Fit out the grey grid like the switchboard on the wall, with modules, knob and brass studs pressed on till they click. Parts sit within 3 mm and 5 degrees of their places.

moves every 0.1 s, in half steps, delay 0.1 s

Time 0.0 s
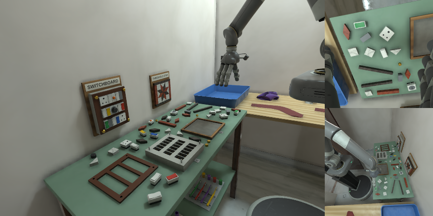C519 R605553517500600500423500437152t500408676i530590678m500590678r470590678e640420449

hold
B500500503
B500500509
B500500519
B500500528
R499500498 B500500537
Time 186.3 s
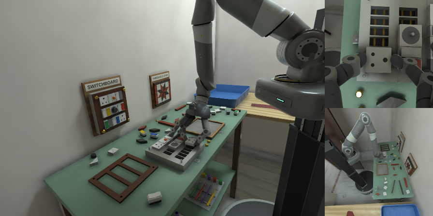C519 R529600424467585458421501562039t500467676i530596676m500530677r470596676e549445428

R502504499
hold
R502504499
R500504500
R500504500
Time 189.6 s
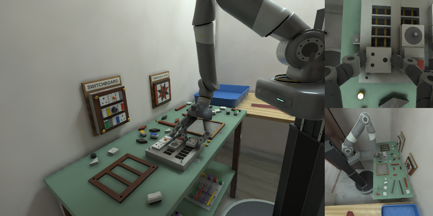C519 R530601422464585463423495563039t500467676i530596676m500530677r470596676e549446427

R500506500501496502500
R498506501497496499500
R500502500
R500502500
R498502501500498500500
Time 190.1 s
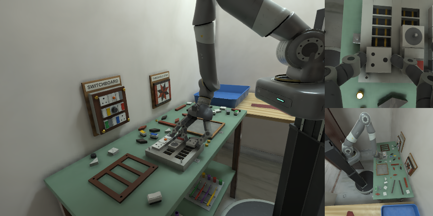C519 R530601422464585462421495562039t500468676i530596676m500530677r470596676e549446427

R500500500
hold
R500500500
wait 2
R500490500
R500482500
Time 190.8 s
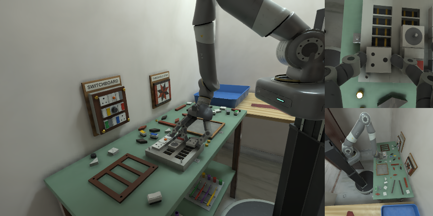C519 R530600423465585461421495561039t500467676i530596676m500530677r470595676e549445427

R502478499
R500478500
hold
R500496500
hold
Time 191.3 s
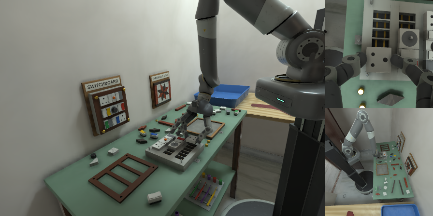C519 R530596423465585461421495561039t500467676i530596676m500530677r470595676e552441425

R500500500
hold
R496500500500502500500
R493500499
R493500499500502500500
R493500499
R496500500500502500500
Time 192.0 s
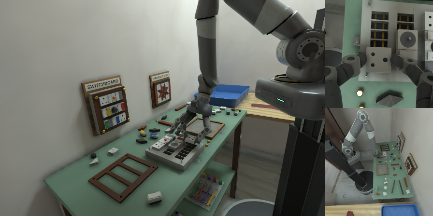C519 R529596422464585462422495562039t500467676i530596676m500530677r470595676e552441425

hold
hold
R500500500
R500504500502500499500
R500508500
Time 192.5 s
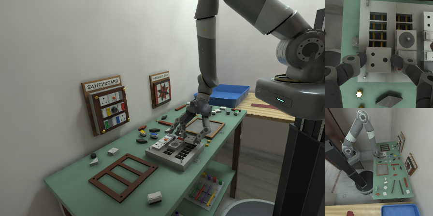C519 R528596422464585463422495563039t500467676i530596676m500530677r470595676e552441424

R500510500
R500512500
R500512500
R500508500
hold
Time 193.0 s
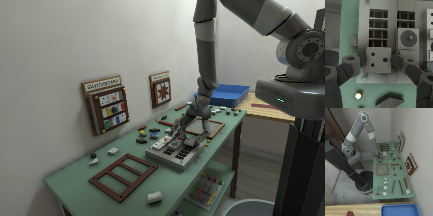C519 R528599422464586463422494563039t500467676i530596676m500530677r470595676e550444425

R500504500
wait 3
R498504501
hold
hold
R499504498
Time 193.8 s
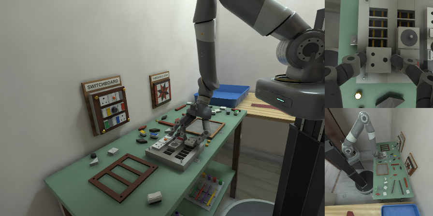C519 R528599423463586464423494563039t500467676i530596676m500530677r470595677e549444425

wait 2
R498504501
R497504499
R497500499
hold
R499504498
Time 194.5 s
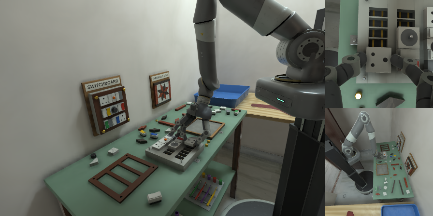C519 R528599423463586464423494563039t500467676i530596676m500530677r470595676e549444425

R499506498
R500506500
R500506500
Rt500512497i500499500m500480494r500498500
R499506498496498497500
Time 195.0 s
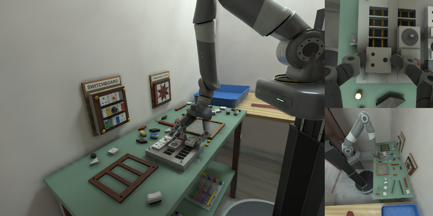C519 R529600423463586464423493563039t500467676i530596676m500530677r470596676e549445425

R499508498
hold
R501508497500500500500
R501508497504502505500
R501506497507500505500
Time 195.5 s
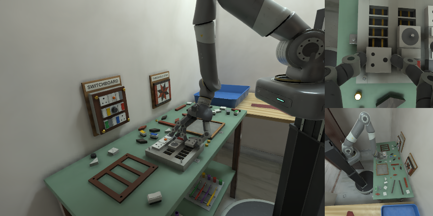C519 R529601423461586466423490563039t500468676i530595676m500530677r470595675e548445425

R501506497
R500508500496498497500
R498506501493496495500
R499502498
R501502497
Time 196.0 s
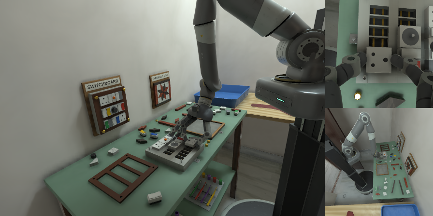C519 R529601423462586465422491562039t500468676i530595676m500530677r470596675e548445425

hold
R500504500
R500506500
hold
R499506498
R499502498
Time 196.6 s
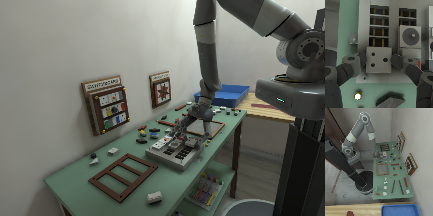C519 R529601423462586465422490562039t500468676i530595676m500530677r470596675e548445426

R500502500
R500502500
R501500497
R500500496
R500498496
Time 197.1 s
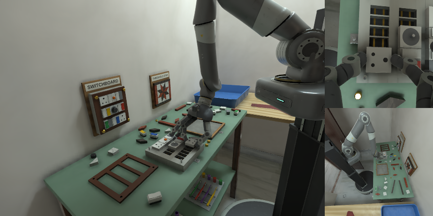C519 R529601423462586465422491562039t500468676i530595676m500530677r470596675e549445425

R500498496
R498502496
hold
R499504498
R498504501
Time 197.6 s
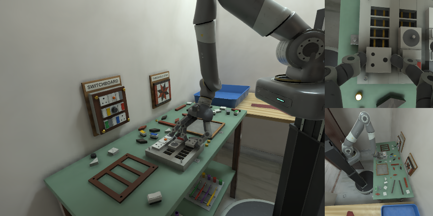C519 R529600422462586465423491562039t500467676i530595676m500530677r470596675e549445425

R498504501
hold
R497502499
R496500500
hold
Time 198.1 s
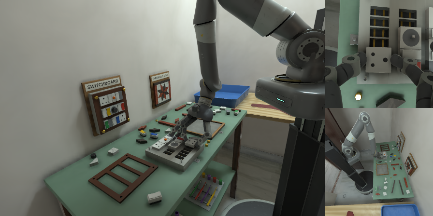C519 R529600422462586466423490563039t500467676i530595676m500530677r470596675e549445425

R496498502
R495500503
R496504502
hold
R499504498
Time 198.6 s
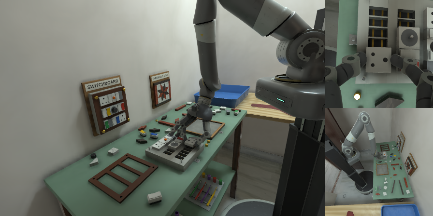C519 R529600423461586466423490562039t500467676i530595676m500530677r470594676e549445425

R497504499
R499506498
hold
R500508500
hold
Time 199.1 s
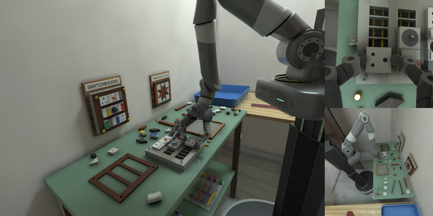C519 R529601422461586466422489562039t500467676i530595676m500530677r470595675e548445425

R498504501
R496500502
R498500501
R500504500
R500506500
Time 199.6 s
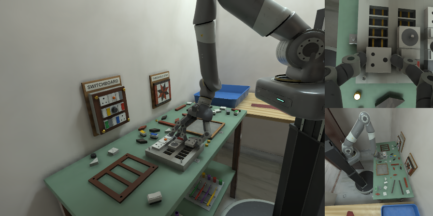C519 R529601423461586466422490562039t500467676i530595676m500530677r470595675e548445425

R500506500
R500506500
R498504501
R501502502
hold
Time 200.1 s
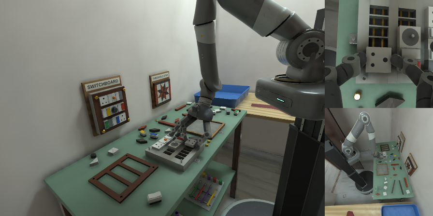C519 R529601423461586466422490562039t500467676i530595676m500530677r470596675e548445425

R503504501
hold
R500506500
R501506502
R504504503
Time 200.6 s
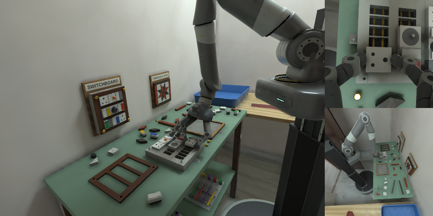C519 R529601423461585466422490562039t500467676i530595676m500530677r470596675e548446425

R503502501
R502502499
R502504499
R502506499
hold
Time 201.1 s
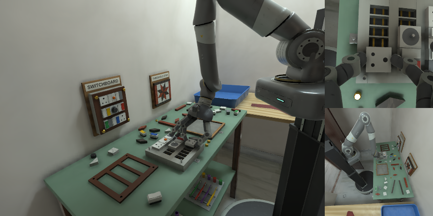C519 R529601423461585466422490562039t500467676i530595676m500530677r470596675e548446426

R502508499500500500500
R502508499501500502500
R502508499502502504500
R502508499
R500508500497500499500
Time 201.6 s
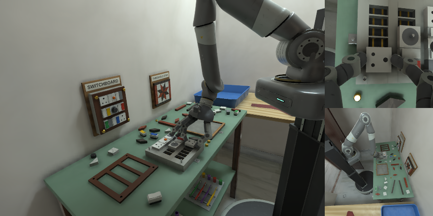C519 R529601422458585467424487563039t500468675i530595676m500530677r470595676e547446426

R500506500496498495500
R500506500492496493500
R500506500492496493500
R500506500495496494500
hold
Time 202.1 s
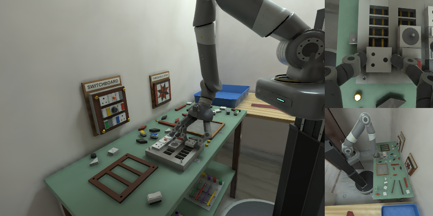C519 R529601423461585464423491563039t500468676i530595676m500530677r470597674e548446427

R501506497499498498500
R500500500500500500500
hold
hold
hold
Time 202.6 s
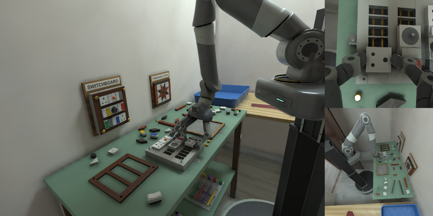C519 R529601423461585464423491564039t500467676i530595676m500530677r470596675e548446427

hold
R500498500
R500490500
R500480500
R502474499
R502476499
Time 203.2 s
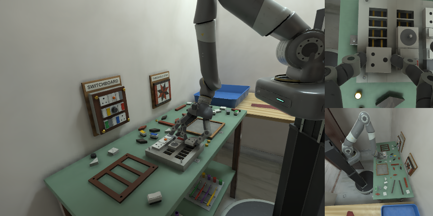C519 R529598423461585464423492563039t500467676i530595676m500530677r470594676e551443426

R500486500
hold
hold
Ri500507496m500479493r500505498
Ri500508496r500508496
Ri500508496r500508496
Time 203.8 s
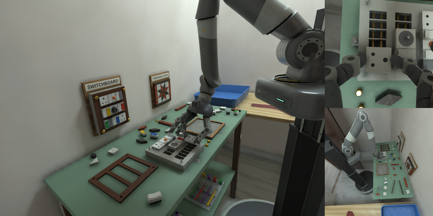C519 R529596423461585464423492563039t500467676i530598675m500530677r470596675e552441425

Ri500508496r500508496
Ri500508495r500508495
Ri500508495r500508495
Ri500508495r500508495
Ri500508495r500508495
